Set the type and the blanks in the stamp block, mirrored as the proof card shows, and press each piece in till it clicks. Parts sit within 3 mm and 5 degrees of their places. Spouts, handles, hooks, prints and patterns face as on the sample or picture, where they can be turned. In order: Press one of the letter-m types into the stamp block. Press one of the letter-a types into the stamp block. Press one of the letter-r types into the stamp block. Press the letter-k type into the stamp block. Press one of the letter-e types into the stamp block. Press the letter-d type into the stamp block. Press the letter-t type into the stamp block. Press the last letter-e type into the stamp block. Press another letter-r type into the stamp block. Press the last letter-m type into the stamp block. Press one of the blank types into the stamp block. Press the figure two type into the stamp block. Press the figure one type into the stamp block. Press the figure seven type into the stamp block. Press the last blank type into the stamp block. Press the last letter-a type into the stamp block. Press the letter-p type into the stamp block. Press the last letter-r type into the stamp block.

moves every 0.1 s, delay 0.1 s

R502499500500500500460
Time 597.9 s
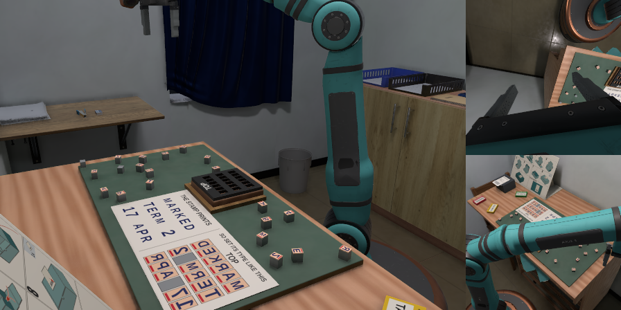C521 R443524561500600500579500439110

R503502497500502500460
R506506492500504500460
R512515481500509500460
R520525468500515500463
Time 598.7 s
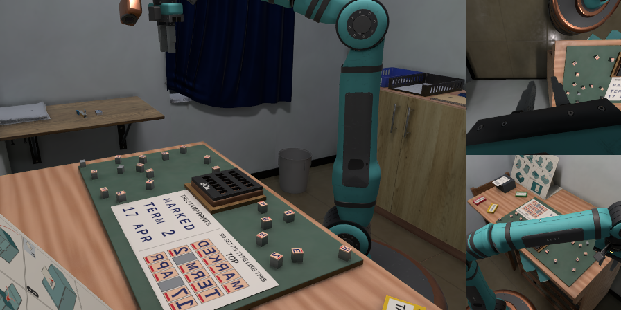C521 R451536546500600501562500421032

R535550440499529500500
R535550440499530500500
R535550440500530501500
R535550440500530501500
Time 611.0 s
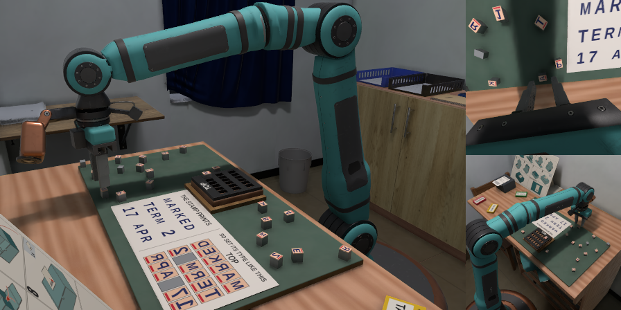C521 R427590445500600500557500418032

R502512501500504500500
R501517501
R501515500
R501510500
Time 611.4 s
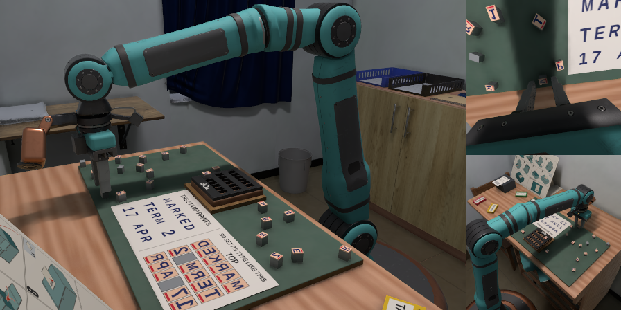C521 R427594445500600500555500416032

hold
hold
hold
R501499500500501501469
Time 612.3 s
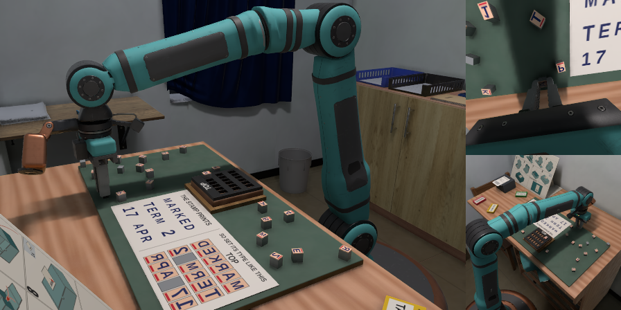C521 R427596445500600500554500416016

hold
R501491500
R503482500500499500500
R509471501500494500500
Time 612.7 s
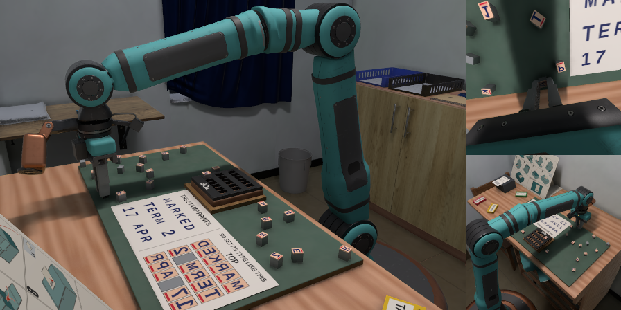C521 R427596445500600500554500416016

R519465502500487500500
R537466504500474500500
R554471506500461500500
R571481508500449500500
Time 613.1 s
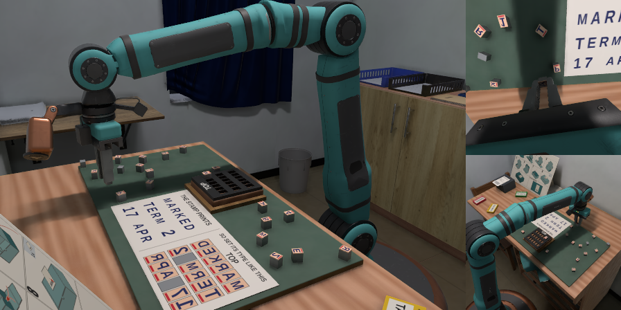C521 R433586446500600500567500425016

R581489509500441500500
R586495510500437500500
R587498510500436499500
R584500510500438499500
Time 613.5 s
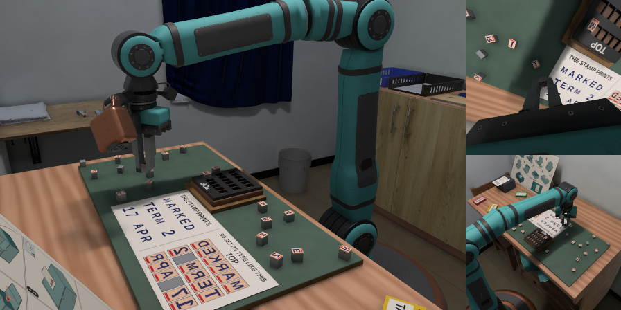C521 R453582448499600500595501470016

R577502509500443499500
R562505507500454499500
R545507505500467499500
R527508503500481499500
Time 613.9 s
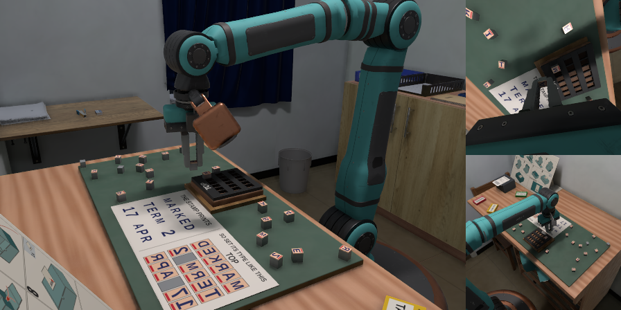C521 R478583450499600500595501531016

R513507502
R505505501
hold
hold
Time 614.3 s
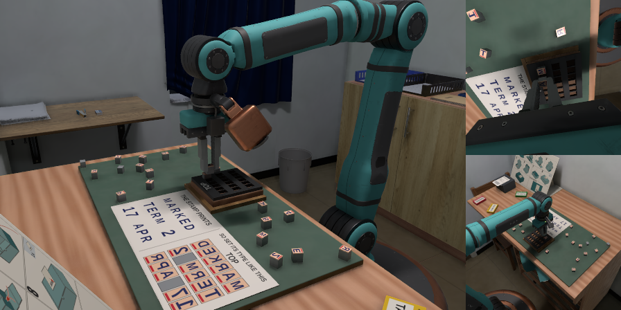C521 R484585451500600500588500547016

hold
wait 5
R500504501
R500508501
R501511501
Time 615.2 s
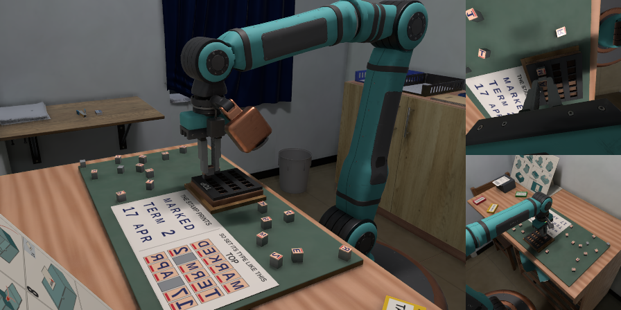C521 R484587451500600500588500547016

R501511501
R501512501
R501513500
R501513500
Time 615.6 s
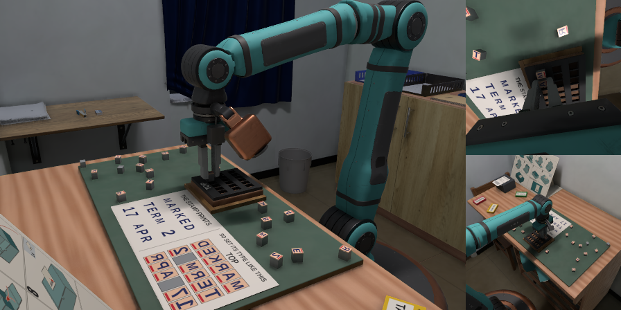C521 R484590451500600500588500547016

R501510500
R501504501
R501499501
R501498501
hold
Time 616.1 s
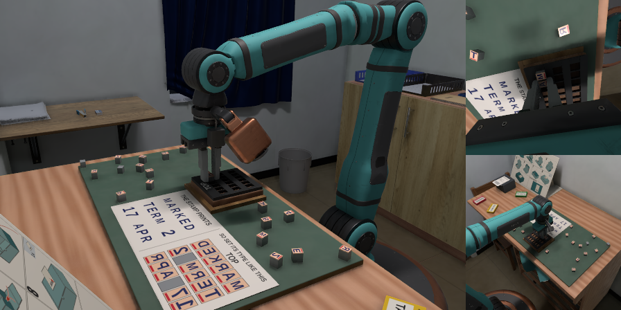C521 R484591451500600500588500547016

hold
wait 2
R501498501500500500510
R500498500500500500506
R500493500
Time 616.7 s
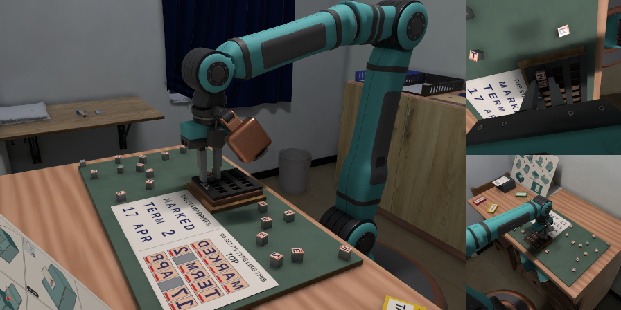C521 R484591451500600500588500547022

R499489501
R495485504500503500500
R488484509500508500510
R473487518500517500500
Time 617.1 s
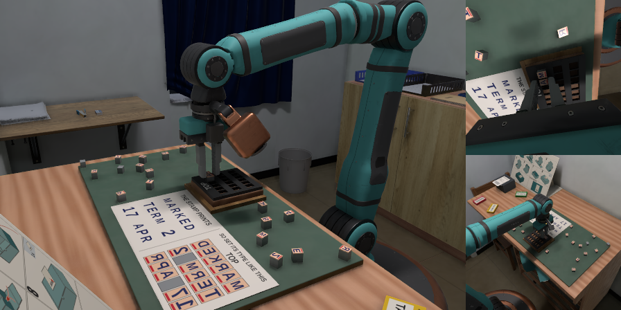C521 R483588452500600500589500546022

R459490526500526500500
R445494534500533500500
R438496539500538500500
R433499542501540500500
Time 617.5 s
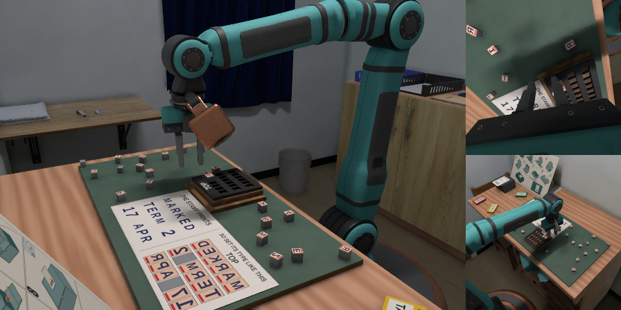C521 R471585459500600499598500521032

R433499544501541501500
R435500542501540501500
R440501539501537501500
R452505531501530501500
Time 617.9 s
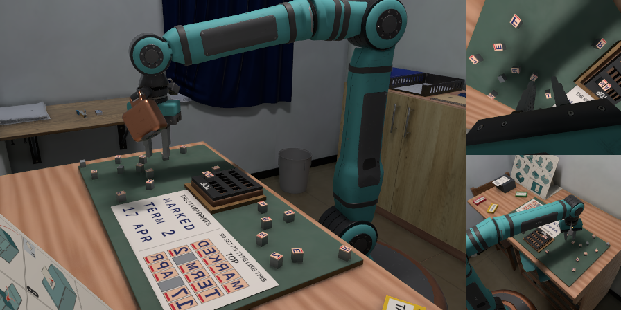C521 R450585472501600500597499478032

R465508523501521501500
R481511513500512501500
R492512506500506501500
R498510502
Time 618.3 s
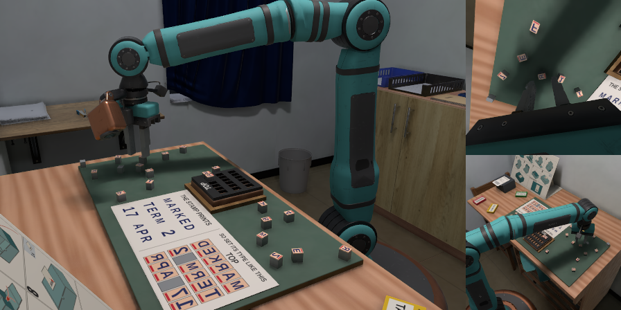C521 R439588479500600500590499456032

hold
hold
hold
hold
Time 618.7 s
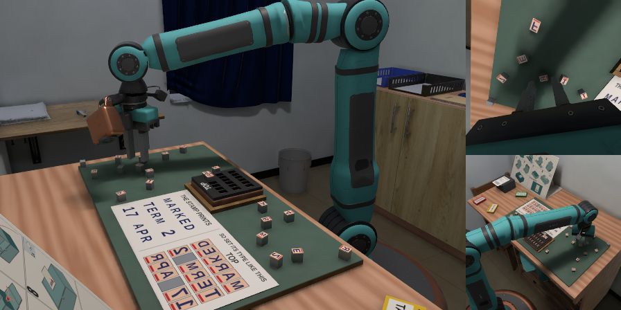C521 R438590479500600500589500455032

R502506500
R502512500
R502516500
R501515500
R501510500
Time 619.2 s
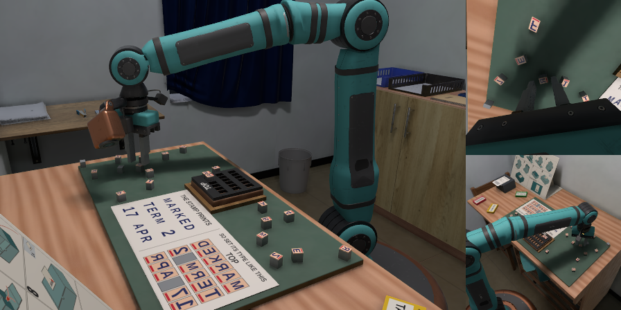C521 R439593479500600500589500455032

hold
hold
hold
R502499500500500500469
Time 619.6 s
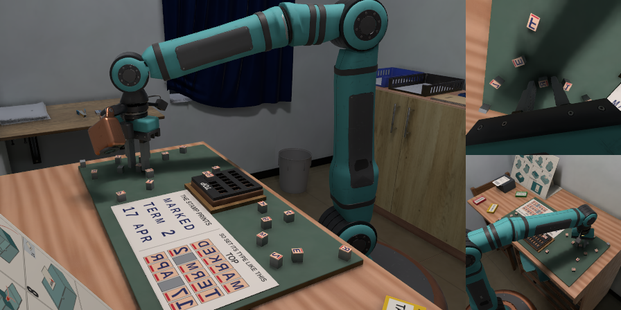C521 R439596479500600500589500455032

hold
hold
hold
hold
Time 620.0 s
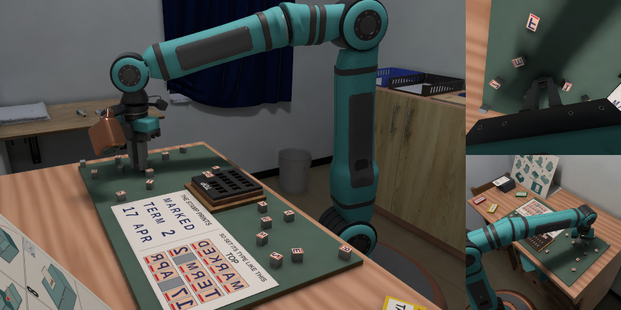C521 R439596479500600500589500455016

hold
R501491501
R502482500500499500500
R507471497500496500500
R515465491500492500500
R530466481500483500500
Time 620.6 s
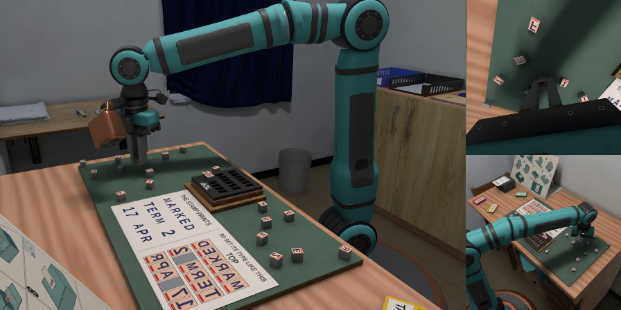C521 R439591479500600500590500456016

R545471471500475500500
R559481462500467500500
R567489456500463500500
R571495454500460500500
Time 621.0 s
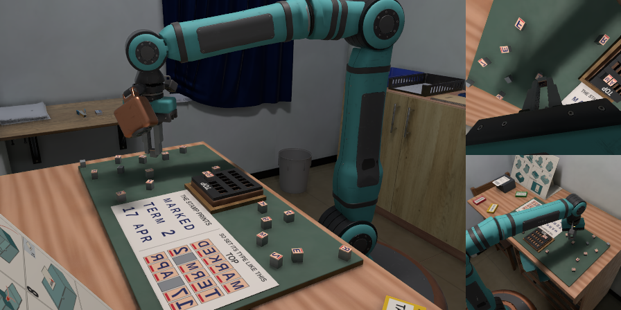C521 R452583470500600500598500481016

R573498453499459500500
R571500455499460499500
R566502459499463499500
R552505467500471499500
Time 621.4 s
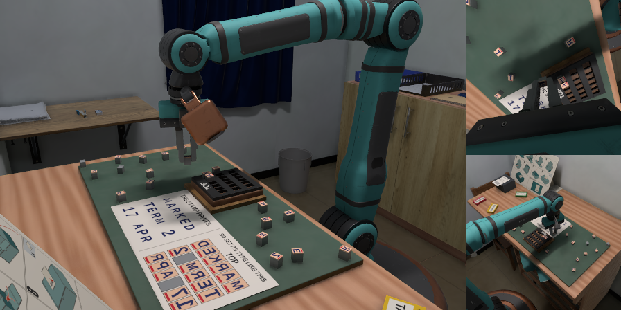C521 R474582455499600500597501524016

R538507476500479499500
R522508486
R511507493499494499500
R504505498
